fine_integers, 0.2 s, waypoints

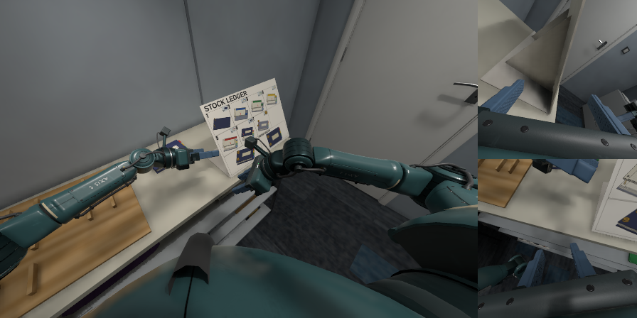R 400 -83 121, 32 56 -77, 86 -51 0, 44. L 558 4 127, 34 -89 -31, -74 -46 49, 110. Base. Camera 109 -17 522, 70 -15 -70, -21 -98 0
39968,-8257,12090,-23159,-13265,-8420,4412,55850,361,12687,18898,-6529,9378,10992,0,0,0

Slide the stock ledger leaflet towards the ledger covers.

40019,-8241,12109,-23176,-13206,-8553,4412,55828,373,12705,18887,-6554,9395,10992,6,-1,3
